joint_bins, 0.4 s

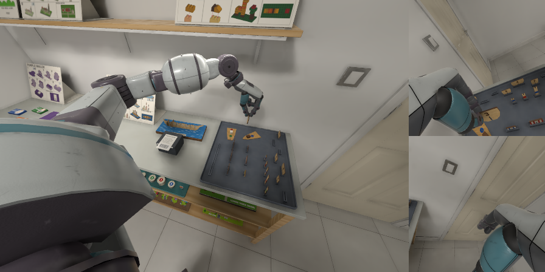R joints 109 56 -51 119 -108 102 -127, 648 -246 497, 0 0 -100, 100 0 0, 119, tips 21 -14 152, 30 130 154, 6 130 155. L joints 85 68 -57 103 93 -58 -17, 722 330 250, 5 -7 -100, -69 72 -9, 0, tips 21 -50 153, 25 -69 155, 9 -55 81. Torso joints 475. Base. Head 48 44. Camera 174 61 640, 49 53 -69, 74 -68 0

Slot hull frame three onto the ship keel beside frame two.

128 128 128 128 128 128 128 255 128 128 128 128 128 128 128 128 128 108 167 139 138 161 138 96 0 128 128 128 128 128 128 128 128 128 128 128 128 128 128 128
